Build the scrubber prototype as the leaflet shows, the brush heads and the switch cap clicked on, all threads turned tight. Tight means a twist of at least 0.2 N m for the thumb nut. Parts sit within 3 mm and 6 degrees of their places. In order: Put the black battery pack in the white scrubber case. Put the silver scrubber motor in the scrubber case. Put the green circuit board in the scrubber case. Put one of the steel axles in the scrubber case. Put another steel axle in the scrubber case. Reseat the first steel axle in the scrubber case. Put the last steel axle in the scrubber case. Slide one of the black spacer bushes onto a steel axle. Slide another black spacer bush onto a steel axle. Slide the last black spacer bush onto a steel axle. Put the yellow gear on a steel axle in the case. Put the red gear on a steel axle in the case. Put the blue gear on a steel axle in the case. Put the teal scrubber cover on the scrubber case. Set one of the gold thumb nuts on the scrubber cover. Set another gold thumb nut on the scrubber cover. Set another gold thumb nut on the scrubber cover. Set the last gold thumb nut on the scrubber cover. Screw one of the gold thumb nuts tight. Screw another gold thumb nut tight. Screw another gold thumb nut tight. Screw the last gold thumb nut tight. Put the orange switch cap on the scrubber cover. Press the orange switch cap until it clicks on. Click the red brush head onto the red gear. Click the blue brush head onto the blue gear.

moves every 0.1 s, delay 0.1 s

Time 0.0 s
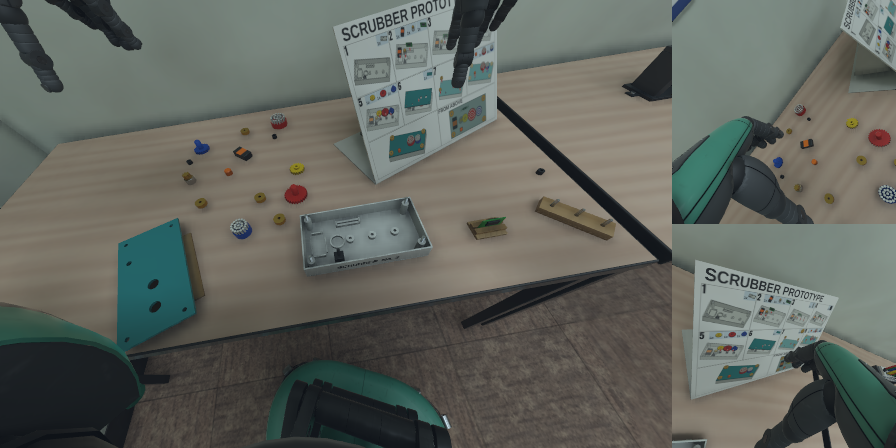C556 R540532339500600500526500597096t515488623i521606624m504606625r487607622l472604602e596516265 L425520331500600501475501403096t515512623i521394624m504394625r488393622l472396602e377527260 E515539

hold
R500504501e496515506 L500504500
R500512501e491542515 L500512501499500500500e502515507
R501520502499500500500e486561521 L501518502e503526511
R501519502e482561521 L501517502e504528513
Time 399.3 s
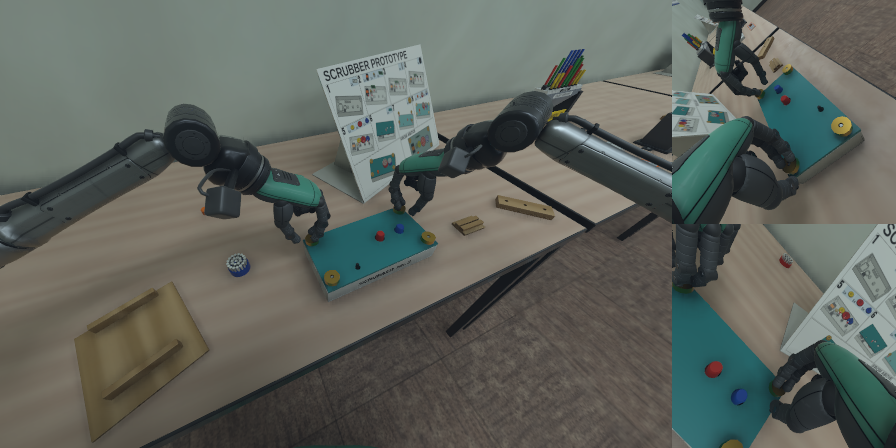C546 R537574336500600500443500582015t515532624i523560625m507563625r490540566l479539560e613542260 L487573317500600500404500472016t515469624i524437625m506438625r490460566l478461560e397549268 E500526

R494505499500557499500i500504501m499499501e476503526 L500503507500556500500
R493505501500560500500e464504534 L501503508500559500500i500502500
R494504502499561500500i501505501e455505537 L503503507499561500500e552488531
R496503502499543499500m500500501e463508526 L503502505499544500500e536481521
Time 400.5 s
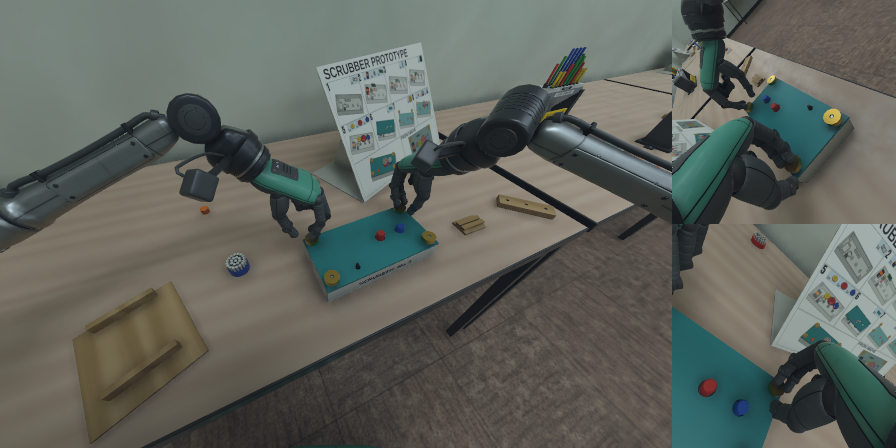C546 R537572335501600499447502585016t515532624i524563626m506562626r490540566l479539560e612542261 L487572317499600500403499476016t515469624i523438625m506437625r490460566l478461560e397546268 E500526

R504499506500445501500 L505500495500445500500e507511503
R502500507500445501500 L505501496500445500500e518512513
R500503503501478501500 L502503499500478500500e508506506
R499507498501523500500 L498506502500522500500
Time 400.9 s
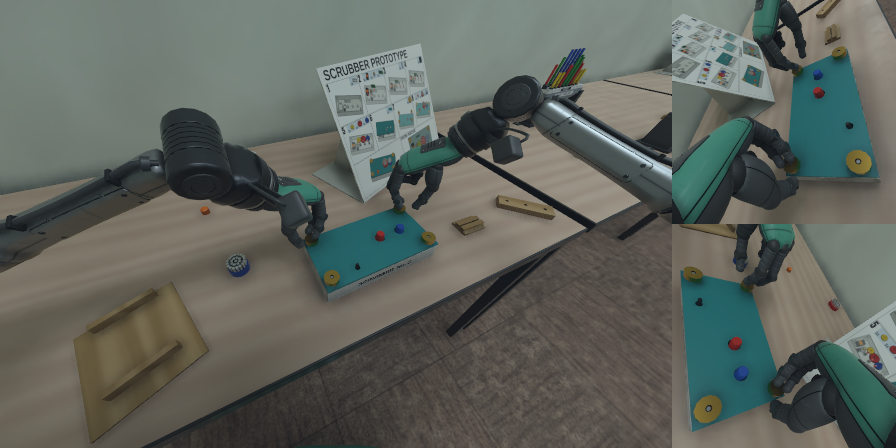C546 R539572338501600499403501523016t515532624i523562625m506562626r490540566l479539560e606544267 L489572314500600500448500415016t515469624i524438625m506437625r490460566l478461560e398548268 E500526

R499507493500549499500 L495506504500548500500
R497505492500553500500m500501500 L495504504500554499500
R496505495500553500500e511491490 L496504506499553499500
R495505496500552500500i501501500m501500500e502491501 L498504507499552500500
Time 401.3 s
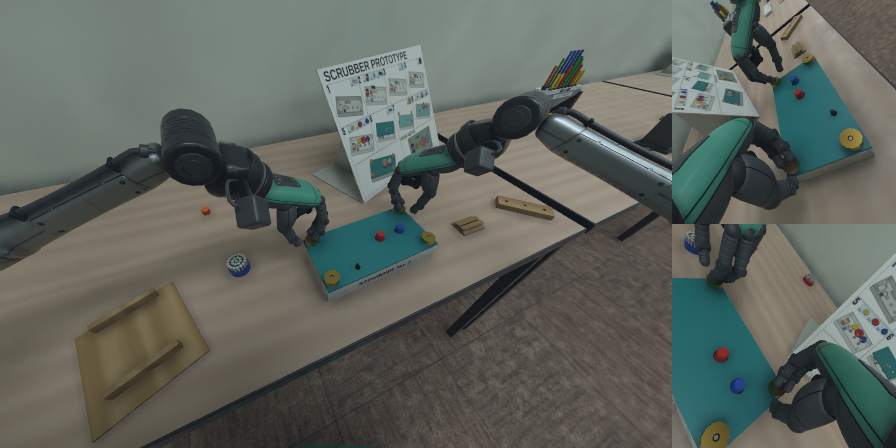C546 R538574337500600500425500566016t515532624i523561625m506563625r490540566l479539560e612543261 L488574316500600501414500449017t515469624i524436625m506438625r490460566l478461560e395549266 E500526

R495505497500552499500 L499503507499552500500i500502500
R494505498499555500500i501503501 L500503507499555500500
R493504500499558500500 L501503507500559500500e542491531
R493504502500560499500i500504502 L503503507500561500500e549485531
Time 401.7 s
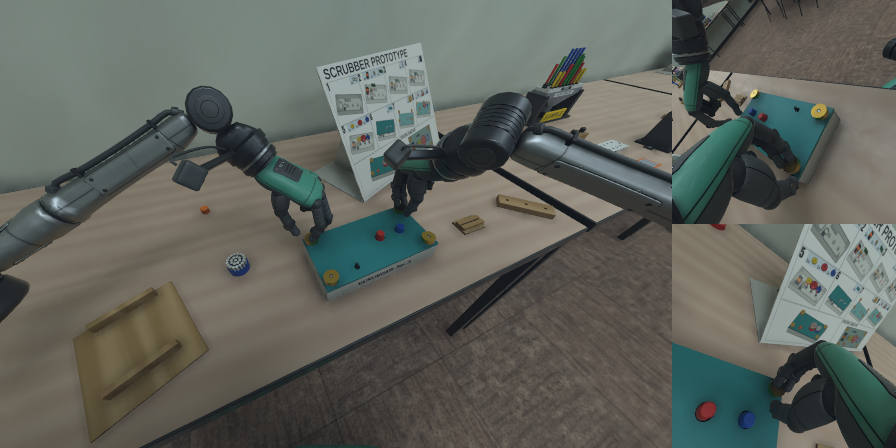C546 R536573335499600500492500600015t515532624i524560624m507563625r490540566l479539560e610541265 L487573318500600500402500522017t515469624i524436626m506438625r490460566l478461560e406550274 E500526

R493504502500553499500i500505502 L503502506500553500500e548489525
R498500500500513499500 L500499502499513501500i500503499e515501507
R503497499499469500500i501506501m499498500 L497495498500469501500i500504499
R506496498499445500500 L496494494500445501500
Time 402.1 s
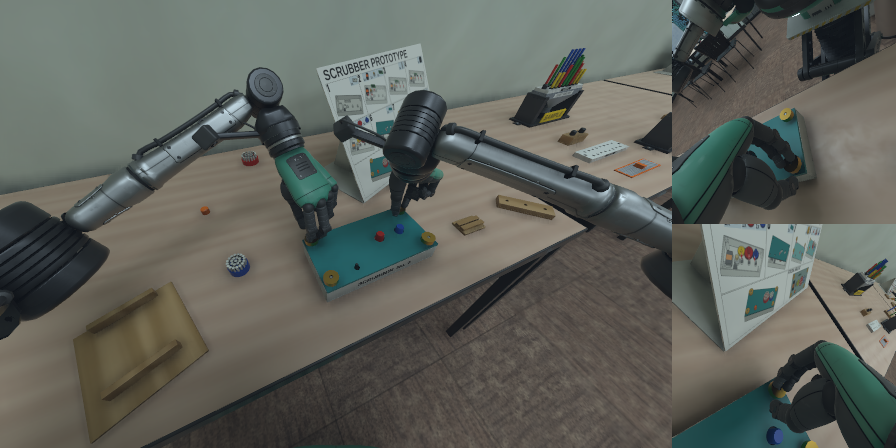C546 R534573336500600500549500587015t515532624i523560625m507563625r490540566l479539560e597542275 L488573320500600500432500573016t515469624i524437625m506437625r490460566l478461560e420546282 E500526

R506497498500440500500i501505501 L497495492500441500500i500499500
R507498500501441501500i500499500m500501500 L499499492500442500500e457499469
R507499502501443502500i500497499m500501500 L500500493500444500500
R506499503501445502500 L502500493500446499500
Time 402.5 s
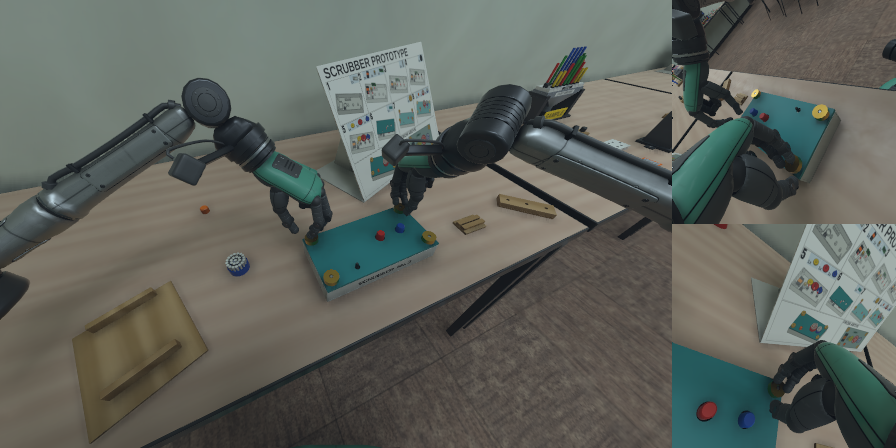C546 R536572335501600498471502596018t515532624i524566626m506562625r490540566l479539560e611541263 L487572318499600500400499501016t515469624i524438625m506437625r490460566l478461560e402549271 E500526

R505500505501447501500 L503501493500447499500e489503488
R504500506501446501500 L504501494499446500500e502508499
R503500507500443501500 L505500496499443500500
R502499505500453502500 L505499498501453500500
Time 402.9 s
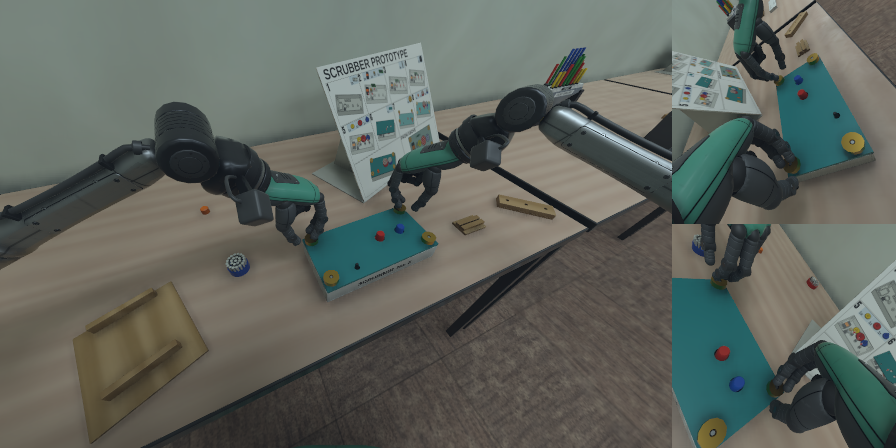C546 R538572337501600499412501547016t515532624i524563625m506563625r490540566l479539560e611542263 L488572315500600500428499431016t515469624i524438625m506437625r490460566l478461560e396549266 E500526

R500499502500475501500 L503499499501475500500
hold
R500499500501499500500
R500500500 L500500500
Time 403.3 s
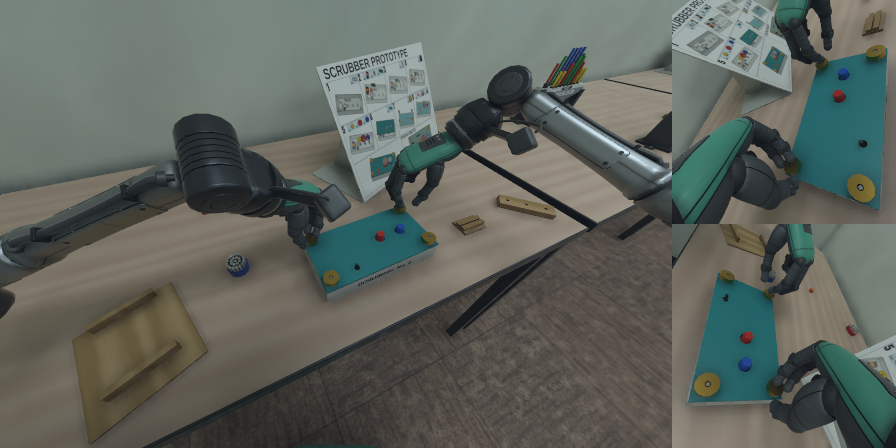C546 R539572338500600499400500506016t515532624i524563625m506563625r490540566l479539560e603543270 L489572314501600500464501407016t515469624i524438625m506437625r490460566l478461560e401550270 E500526

hold
R500503498500512499500 L499503500500507500500
R499507495500532499500 L497507500500518500500
R498507493500547500500 L496507501500526500500
